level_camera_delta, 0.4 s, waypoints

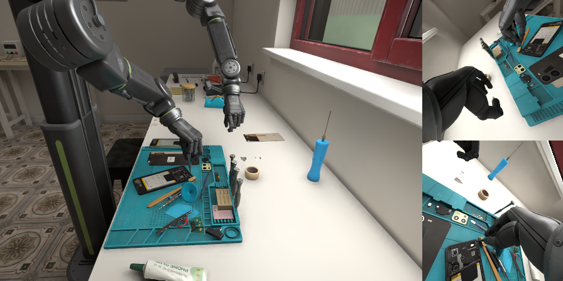R -51 355 592, -1 100 -9, 96 -1 -28, 1, tips 13 29 105, 19 39 105, 6 47 106, -8 35 52, -18 33 47. L 65 335 743, -6 100 0, -19 -1 98, 14, tips 14 -21 91, 14 -59 92, 5 -37 63, -8 -33 55, -18 -33 50. Base. Camera 1180, 1 45 89, 100 -2 0

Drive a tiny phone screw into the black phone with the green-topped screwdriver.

R498494502500482500499t500504499i500500500m500497499r500500500l500500500 L500500500500500500499t500500500i499501500m500500500r500500500l500501500 B500500500
